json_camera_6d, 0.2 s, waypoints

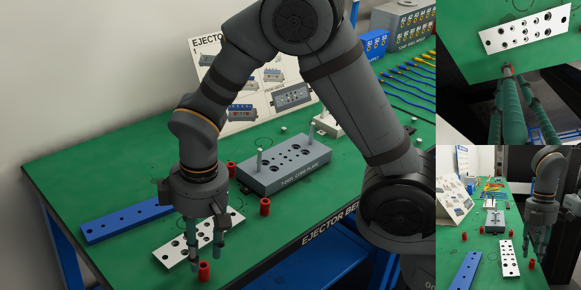R -32 209 851, 0 83 56, 35 -52 77, 44. Base. Camera 722, 0 -83 -56
{"arm": {"position": [-0.032, 0.209, 0.851], "rotation": [-0.935, -0.201, 0.292, 0.354, -0.525, 0.774], "gripper": 0.044}, "base": [0.000, 0.000, 0.000]}

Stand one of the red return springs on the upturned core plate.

{"arm": {"position": [-0.031, 0.211, 0.855], "rotation": [-0.937, -0.196, 0.290, 0.350, -0.526, 0.775], "gripper": 0.044}, "base": [0.000, 0.000, 0.000]}
